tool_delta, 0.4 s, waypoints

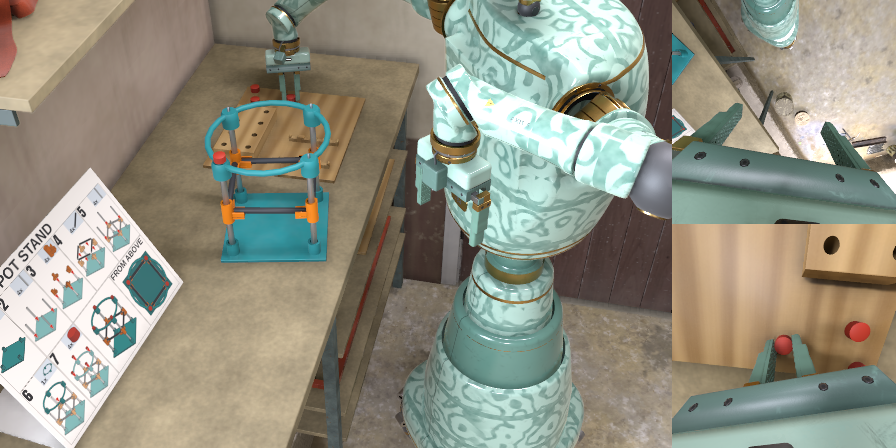R -159 1205 1879, 2 98 -18, -100 0 -9, 23. L 141 848 978, 0 100 0, 57 0 -82, 110. Base. Camera 1228, -2 66 75, 100 4 0

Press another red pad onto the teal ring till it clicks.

R624533422492500545477 L500500500 B500500500
